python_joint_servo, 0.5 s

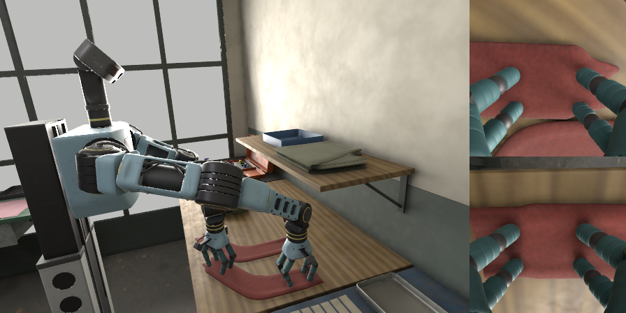R joints 83 34 -120 62 -79 58 31, 553 -282 17, -1 0 -100, -100 8 1, 50, tips 19 -33 131, 19 33 131, -19 33 131, -19 -33 131. L joints 63 -9 -100 74 65 -78 27, 344 -130 21, 0 0 -100, -48 88 0, 49, tips 19 33 131, 19 -33 131, -19 -33 131, -19 33 131. Torso joints 693. Base. Camera 190 -852 589, 30 92 -25, 94 -33 -8
right.servo_j([1.450, 0.599, -2.094, 1.089, -1.372, 1.006, 0.536])
right.gripper.move(0.050)
right.move_thumb(0.019, -0.033, 0.131)
right.move_index(0.019, 0.033, 0.131)
right.move_middle(-0.019, 0.033, 0.131)
right.move_ring(-0.019, -0.033, 0.131)
left.servo_j([1.107, -0.158, -1.751, 1.298, 1.140, -1.362, 0.478])
left.gripper.move(0.049)
left.move_thumb(0.019, 0.033, 0.131)
left.move_index(0.019, -0.033, 0.131)
left.move_middle(-0.019, -0.033, 0.131)
left.move_ring(-0.019, 0.033, 0.131)
torso.move(0.693)
base.move(0.000, 0.000, 0.000)

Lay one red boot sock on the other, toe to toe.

right.servo_j([1.450, 0.498, -2.086, 1.105, -1.396, 1.011, 0.594])
left.servo_j([1.126, -0.007, -1.771, 1.501, 1.129, -1.368, 0.601])
left.move_index(0.019, -0.032, 0.131)
left.move_middle(-0.019, -0.032, 0.131)
left.move_ring(-0.019, 0.032, 0.131)
torso.move(0.692)
base.move(0.014, -0.014, -0.062)
